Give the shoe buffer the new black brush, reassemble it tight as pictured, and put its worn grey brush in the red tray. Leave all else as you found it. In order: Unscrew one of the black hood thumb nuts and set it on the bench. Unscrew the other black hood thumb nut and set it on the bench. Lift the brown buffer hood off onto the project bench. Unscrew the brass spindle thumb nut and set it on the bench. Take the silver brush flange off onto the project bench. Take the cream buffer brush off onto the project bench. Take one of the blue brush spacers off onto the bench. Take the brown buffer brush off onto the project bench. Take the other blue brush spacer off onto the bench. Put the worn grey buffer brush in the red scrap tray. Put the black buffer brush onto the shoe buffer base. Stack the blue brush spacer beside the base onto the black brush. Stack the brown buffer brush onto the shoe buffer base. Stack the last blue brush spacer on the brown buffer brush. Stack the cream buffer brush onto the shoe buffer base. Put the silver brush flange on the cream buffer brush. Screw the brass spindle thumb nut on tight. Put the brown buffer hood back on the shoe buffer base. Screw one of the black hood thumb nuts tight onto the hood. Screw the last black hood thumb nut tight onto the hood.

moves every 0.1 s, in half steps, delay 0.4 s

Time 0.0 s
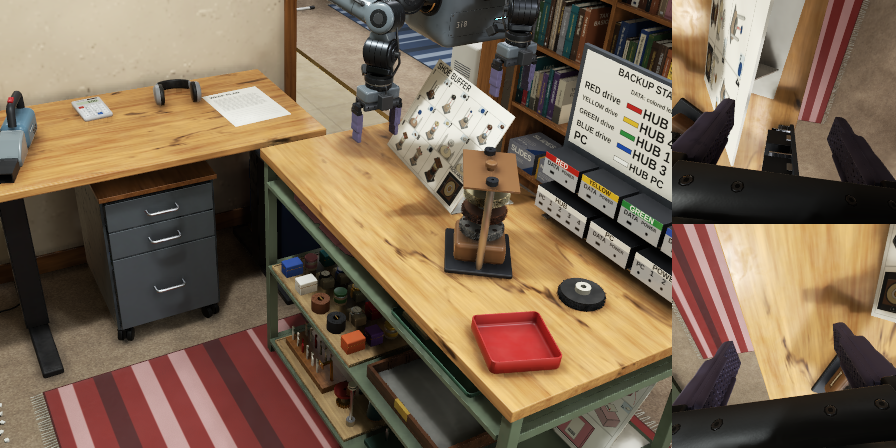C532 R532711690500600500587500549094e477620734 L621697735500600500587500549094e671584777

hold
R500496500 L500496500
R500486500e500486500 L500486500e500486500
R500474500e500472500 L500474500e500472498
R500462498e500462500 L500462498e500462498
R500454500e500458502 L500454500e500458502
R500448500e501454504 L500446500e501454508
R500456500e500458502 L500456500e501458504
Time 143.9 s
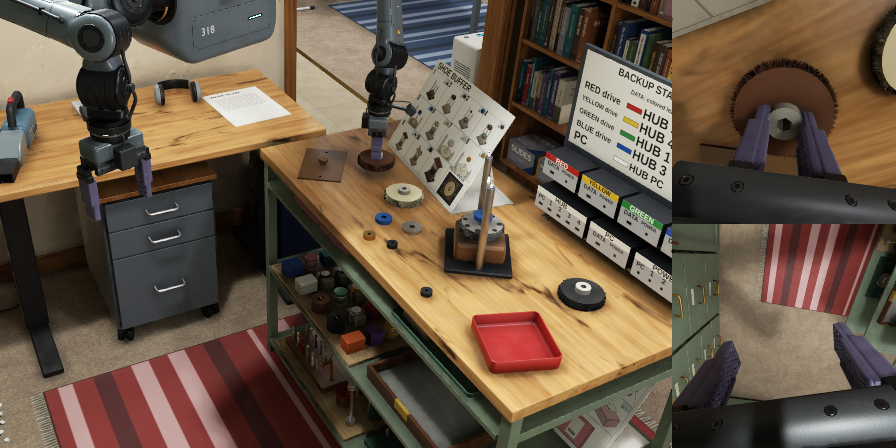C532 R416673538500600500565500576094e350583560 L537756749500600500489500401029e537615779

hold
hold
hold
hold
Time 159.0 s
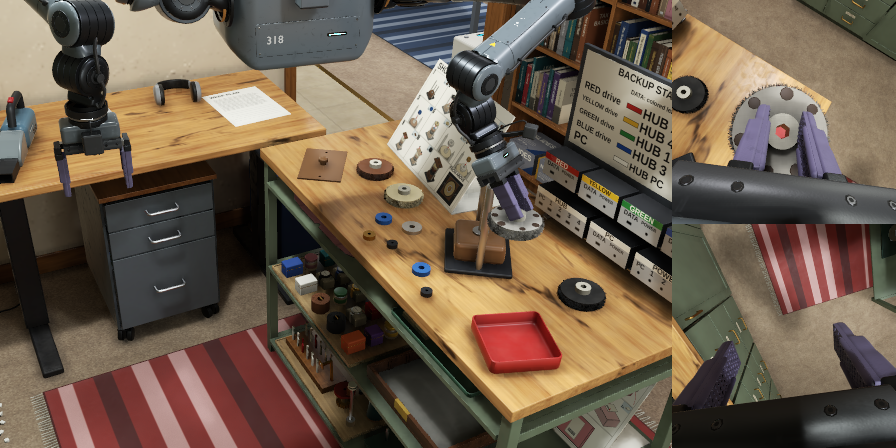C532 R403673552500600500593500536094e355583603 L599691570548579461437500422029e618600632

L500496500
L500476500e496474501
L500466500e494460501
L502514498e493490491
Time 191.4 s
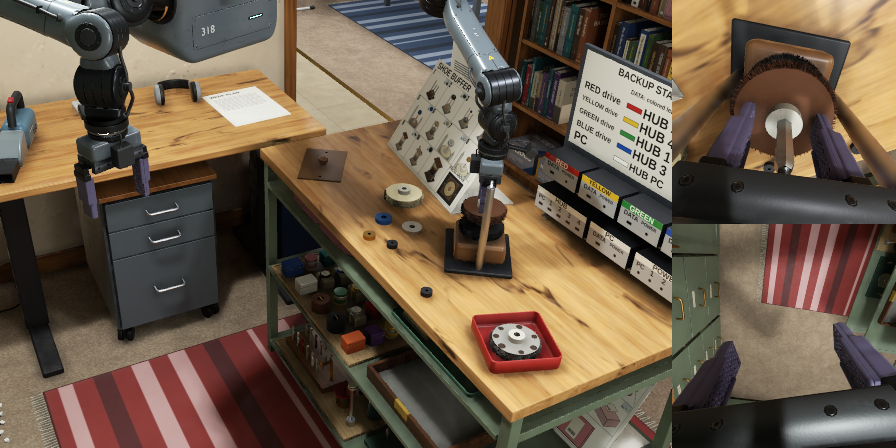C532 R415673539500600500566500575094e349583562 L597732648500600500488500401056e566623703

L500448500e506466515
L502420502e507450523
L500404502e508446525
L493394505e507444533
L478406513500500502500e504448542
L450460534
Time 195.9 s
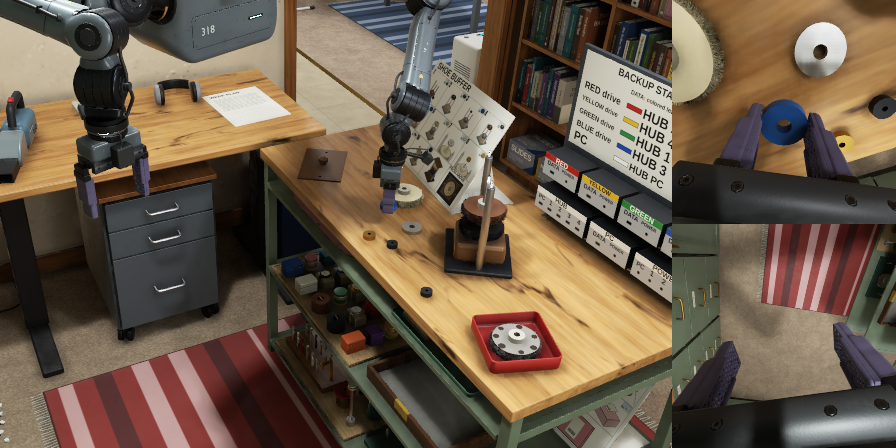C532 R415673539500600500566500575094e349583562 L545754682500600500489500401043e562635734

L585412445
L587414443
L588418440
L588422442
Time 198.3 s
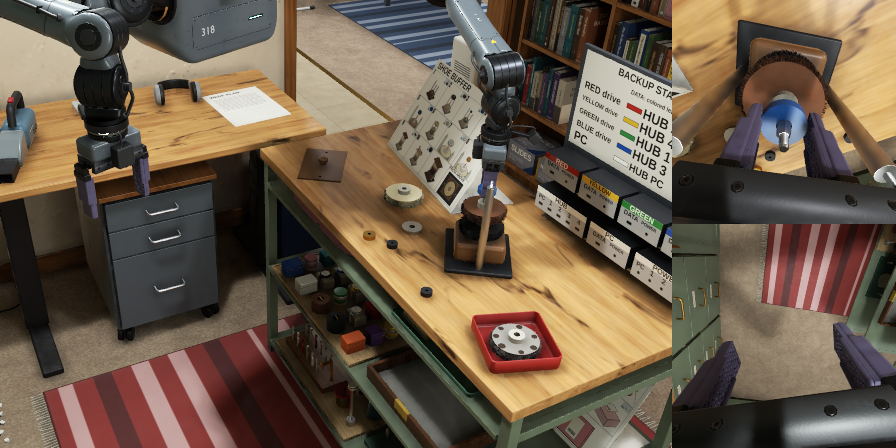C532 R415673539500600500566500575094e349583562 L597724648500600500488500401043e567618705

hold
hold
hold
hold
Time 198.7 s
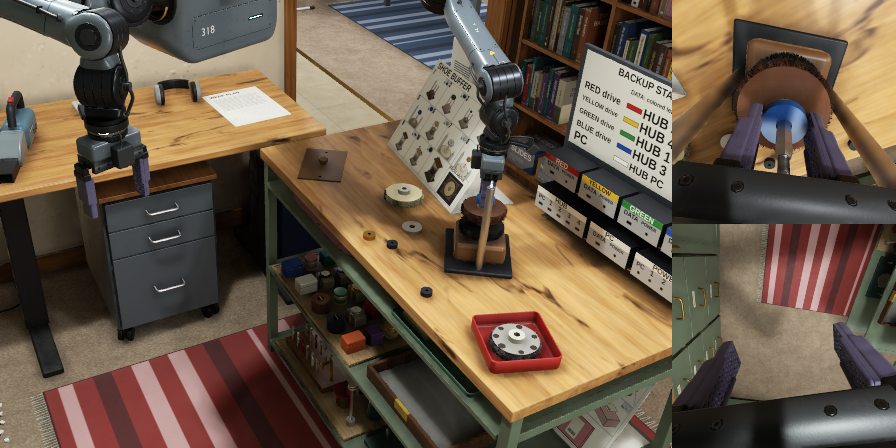C532 R415673539500600500566500575094e349583562 L597729648500600500488500401043e566621703

hold
L500474500500500500490
L500446500
L504418499
L499404504e504444528
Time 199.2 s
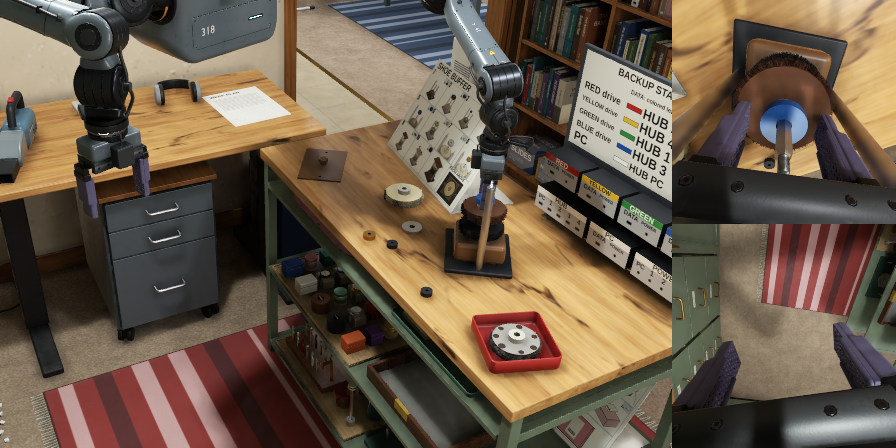C532 R415673539500600500566500575094e349583562 L597729648500600500488500401066e566621703

L487402520e507442545
L474420542e504454568
L456470571e499480587
L441518594
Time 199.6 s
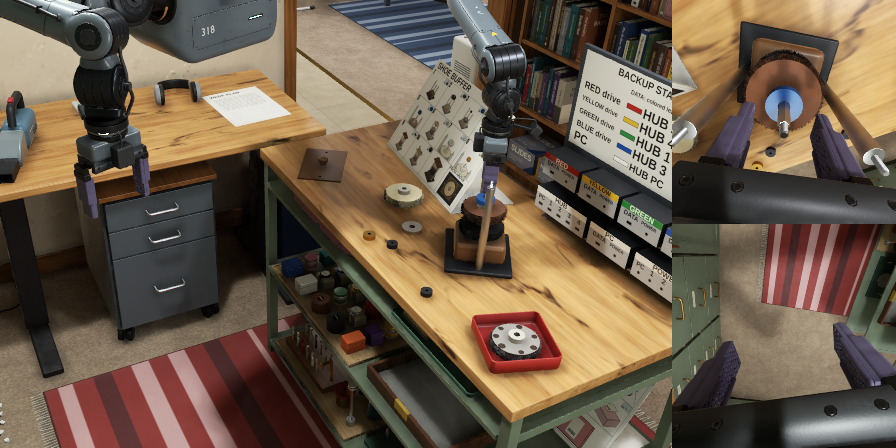C532 R415673539500600500566500575094e349583562 L597716648500600500488500401056e567616707

L436554599
L439570592
L443576589500498502500
L443576591
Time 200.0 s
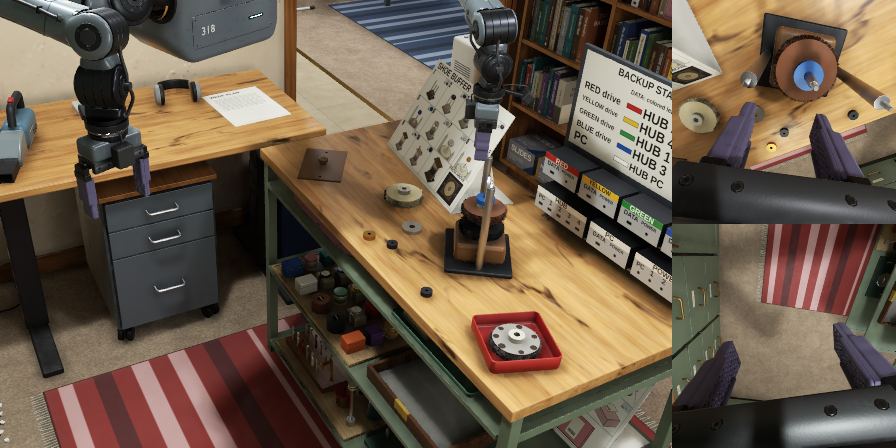C532 R415673539500600500566500575094e349583562 L590704660501600500488500401056e568606721

L443576589
L443576589e473518563
L443576589
L444576587
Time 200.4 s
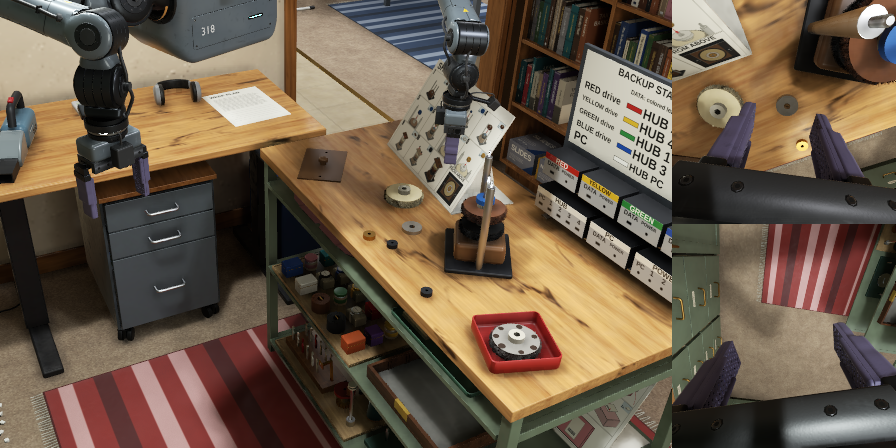C532 R415673539500600500566500575094e349583562 L577719681500600500489500401056e564612741

L448580583
L458582569
L474574544498498498500e487534510
L487558518e494534499
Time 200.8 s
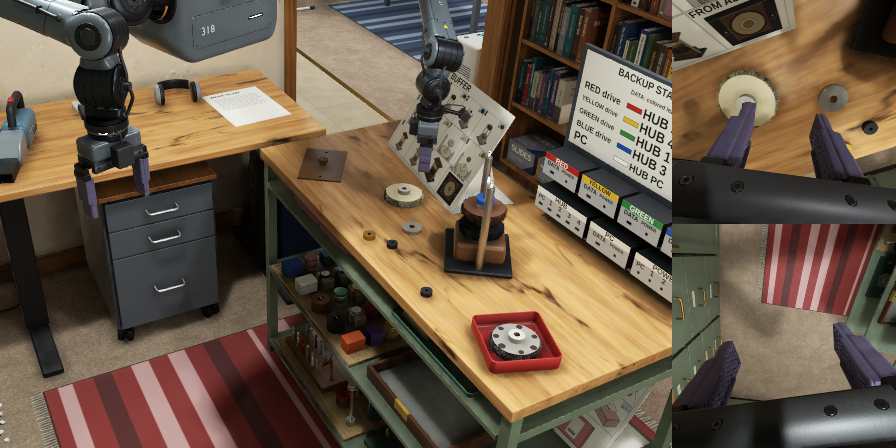C532 R415673539500600500566500575094e349583562 L564736700500600500489500401056e558617755

L495532507500500500500
hold
hold
L500500500
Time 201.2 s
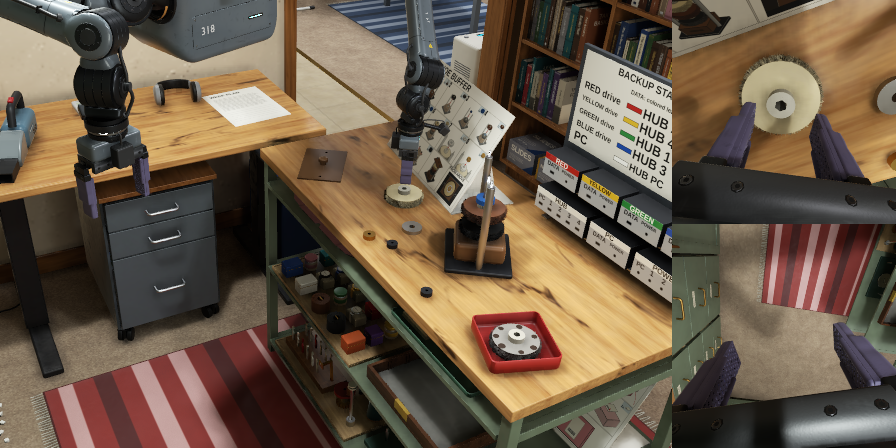C532 R415673539500600500566500575094e349583562 L556753713500600500490500401056e554623760

L500504500
L502518500500502500500
L502532500500506500500
L500532498
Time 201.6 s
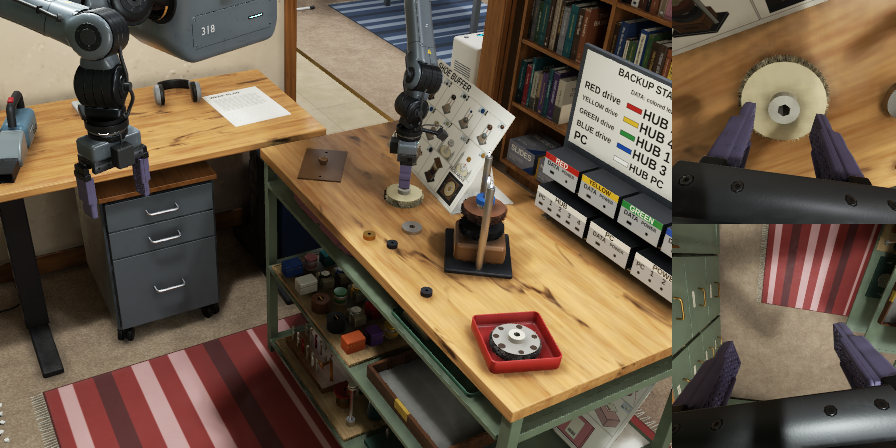C532 R415673539500600500566500575094e349583562 L555755713500600500489500401056e554626759

L500524500
L500512500
L500504500
hold
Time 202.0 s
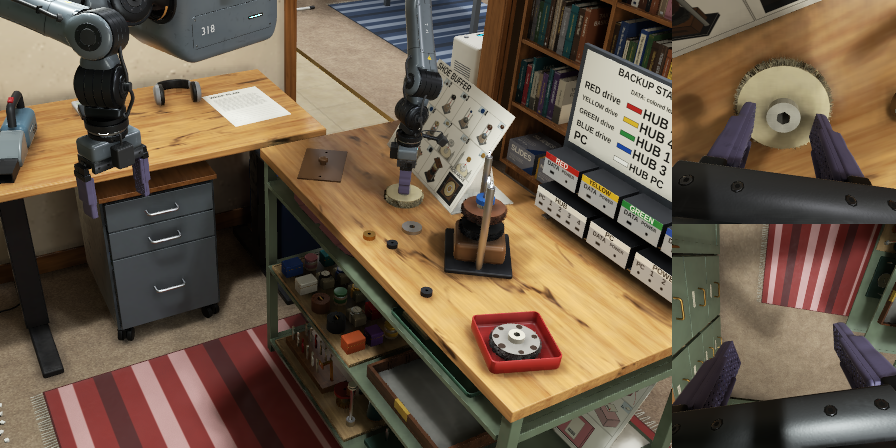C532 R415673539500600500566500575094e349583562 L556760713500600500487500401056e555628757

L500500500500500500460
L500500500500500500460
L500502500500500500460
hold
L500500500500500500460
L500500500500500500461
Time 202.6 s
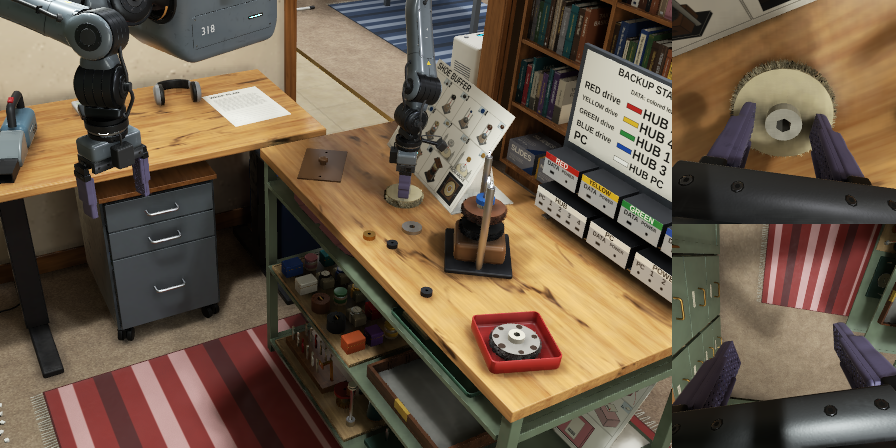C532 R415673539500600500566500575094e349583562 L556762713500600500487500401056e555630755

hold
L500500500
hold
hold
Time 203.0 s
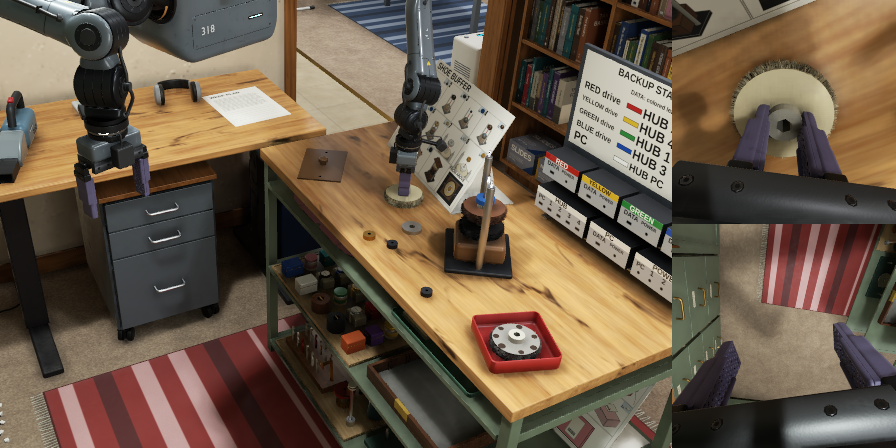C532 R415673539500600500566500575094e349583562 L556763713500600500487500401030e555630755

L502472498
L505442493
L517416477
L528400457
L538394440
L544394431
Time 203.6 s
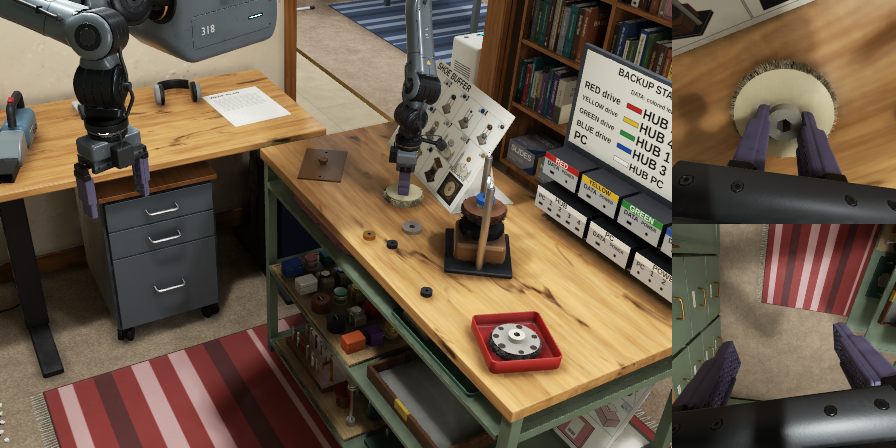C532 R415673539500600500566500575094e349583562 L556760713500600500487500401029e555629756

L548396426e522472470
L547398424e526470460
L547396424
L547398424
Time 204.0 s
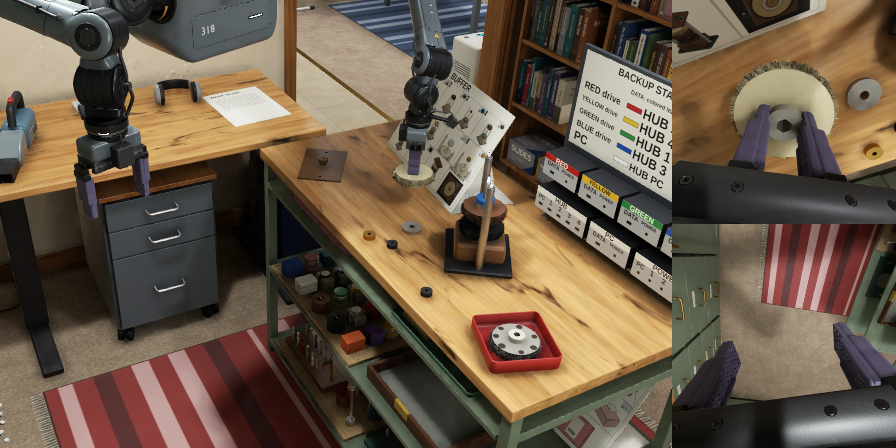C532 R415673539500600500566500575094e349583562 L561740704500600500487500401029e554621761

L551402422500498500500
Re502500500 L552412415e529460425
L557434405e530442401
Re500500500 L565456395e524440379
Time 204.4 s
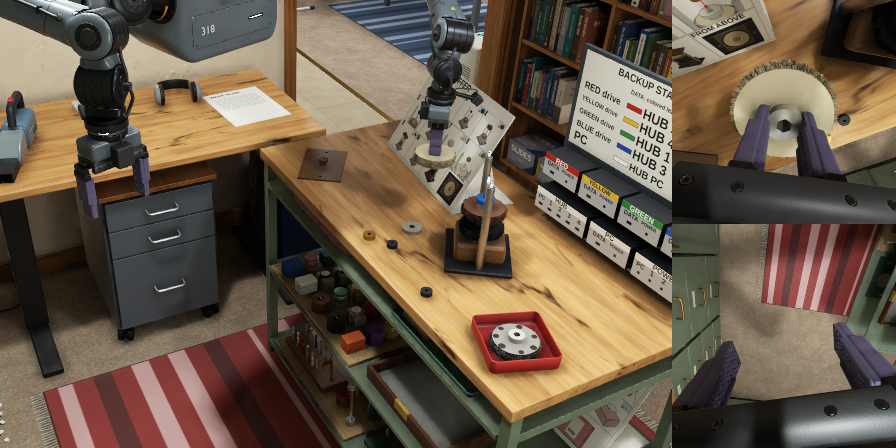C532 R415673539500600500566500575094e349583562 L572717688500600500487500401029e559615753

L569486391e516462374
L564508403
L543530433
L519548467
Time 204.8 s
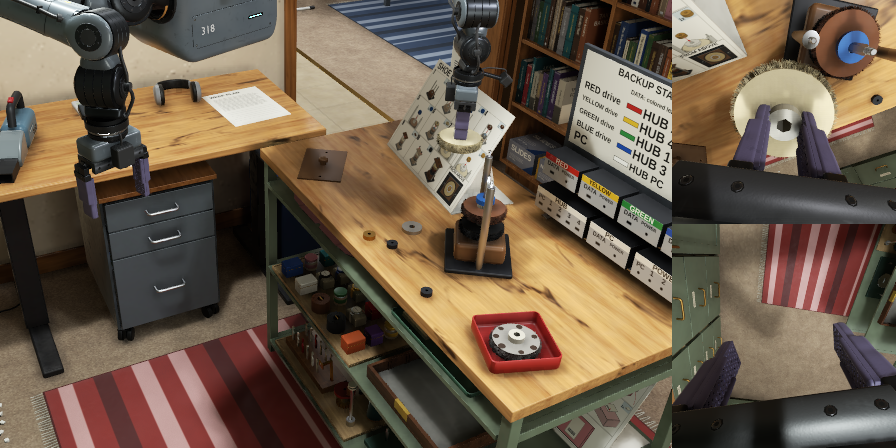C532 R415673539500600500566500575094e349582562 L583698670500600500488500401029e565606736

L505538493
hold
hold
hold
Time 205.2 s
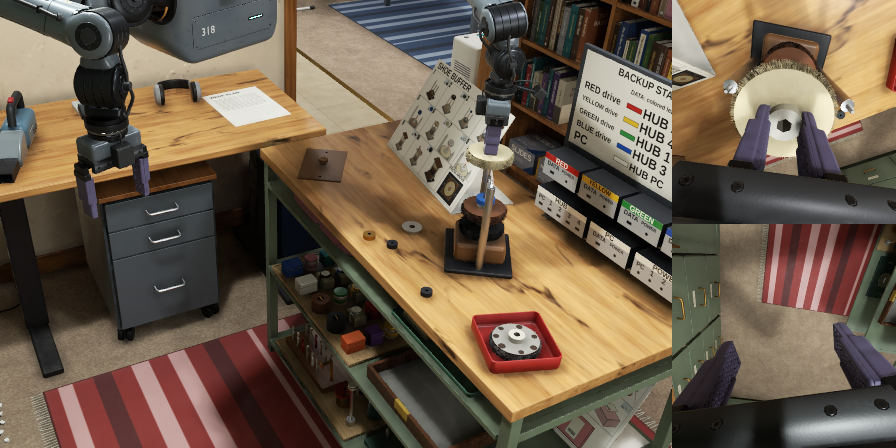C532 R415673539500600500566500575094e349583562 L597698649500600500488500401029e568603712

L498510502
L498522502
L500528500
L500528498
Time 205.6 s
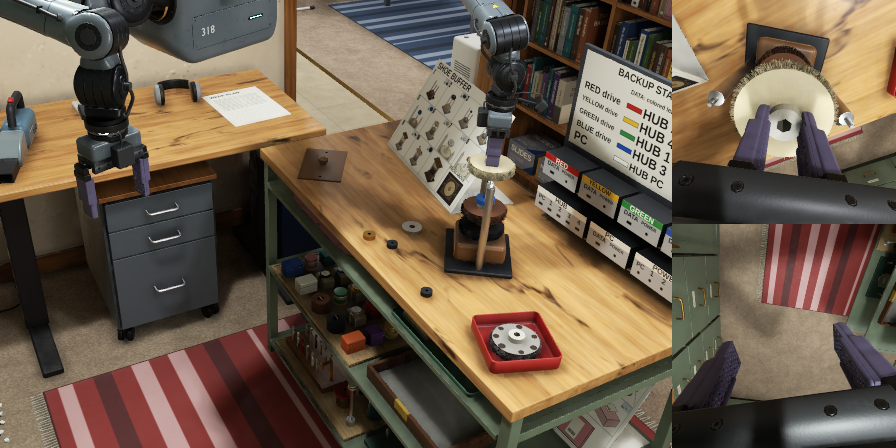C532 R415673539500600500566500575094e349583562 L597703648500600500488500401029e568605710

L500528500
L500530502
L500538500500498500500
L500544500
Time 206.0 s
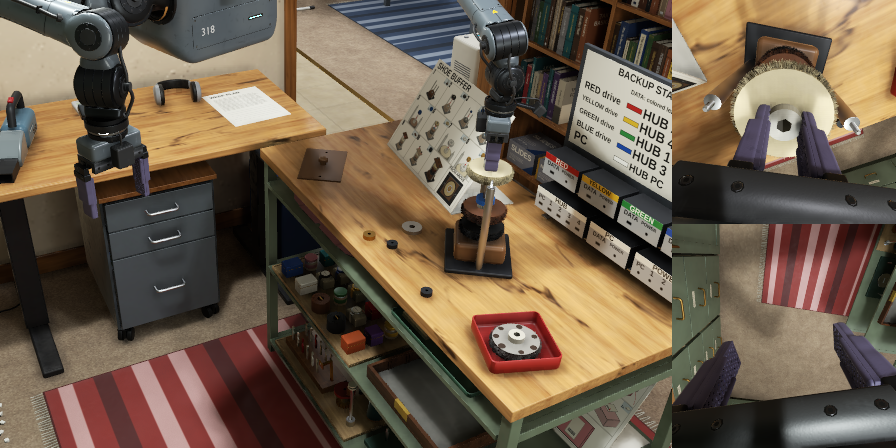C532 R415673539500600500566500575094e349583562 L597707648500600500488500401029e568608709

L500538500
L500528500500500500527
L500514500
L500504500
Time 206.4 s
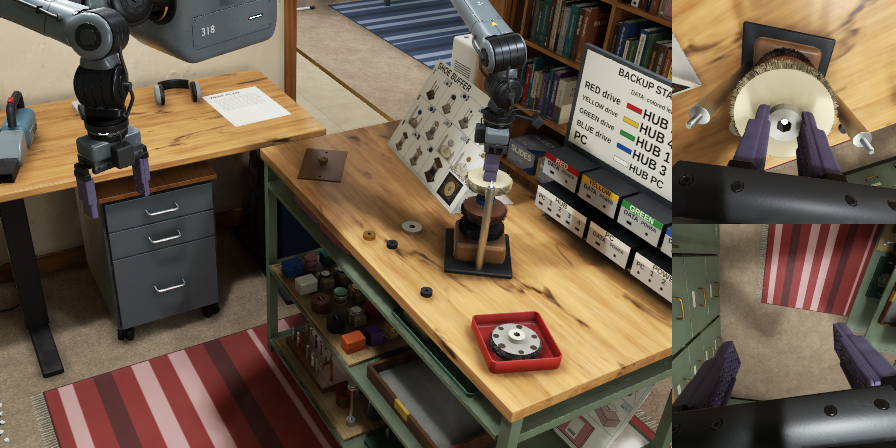C532 R415673539500600500566500575094e349583562 L597714648500600500488500401029e567612707

hold
hold
hold
hold
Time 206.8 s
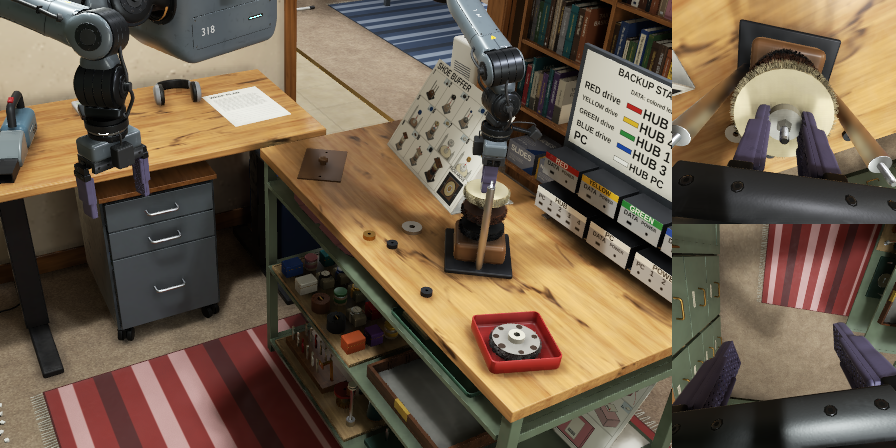C532 R415673539500600500566500575094e349583562 L597721648500600500488500401029e567615706

hold
hold
L500474500500500500516
L500444502
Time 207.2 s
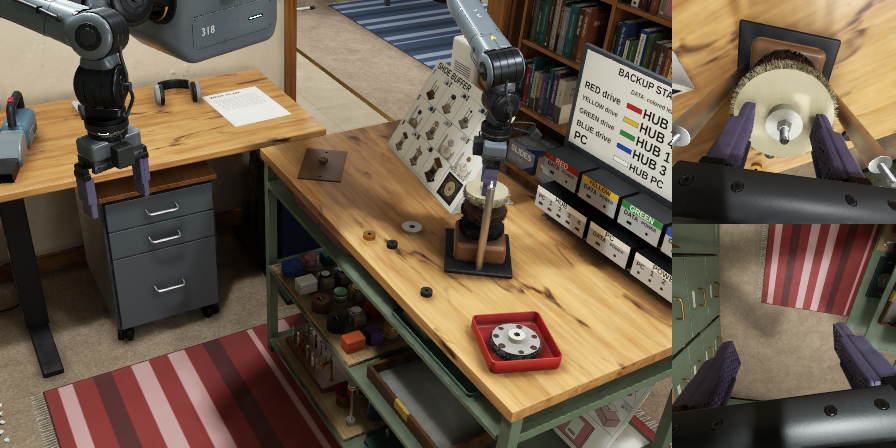C532 R415673539500600500566500575094e349583562 L597721648500600500488500401056e567615706

L495416505e504448526
L482410513
L451456536
L418520559
L407564566
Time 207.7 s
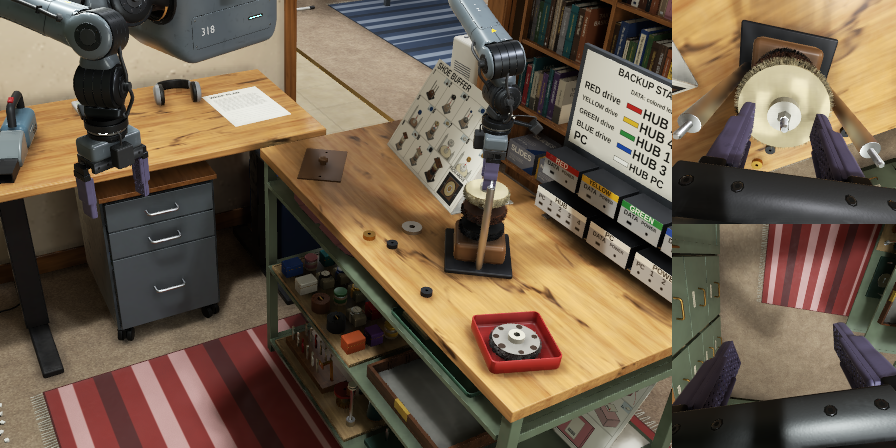C532 R415673539500600500566500575094e349583562 L597715649500600500488500401056e568612708

L416582559
L421592554e495536537
L425598552
L436606546500498500500
